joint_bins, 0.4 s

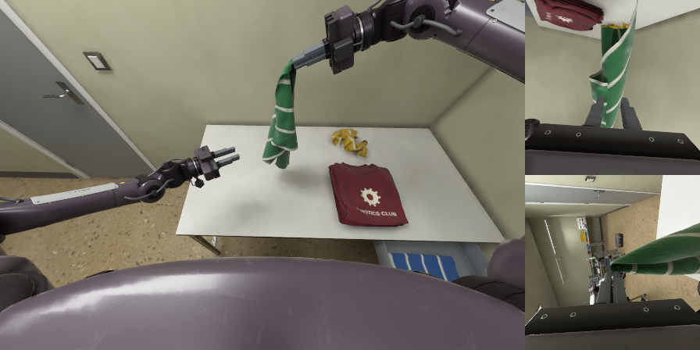R joints 113 48 -106 81 -27 61 -14, 591 -87 1424, -2 91 -41, 2 -41 -91, 2. L joints 59 65 -102 104 21 24 64, 519 101 1158, 48 -87 -8, 88 48 0, 28. Torso joints 940. Base. Head 0 57. Camera 126 0 1637, 54 0 -84, 0 -100 0

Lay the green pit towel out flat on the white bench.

134 92 103 83 132 192 102 0 138 124 129 115 111 161 130 64 128 128 128 128 128 128
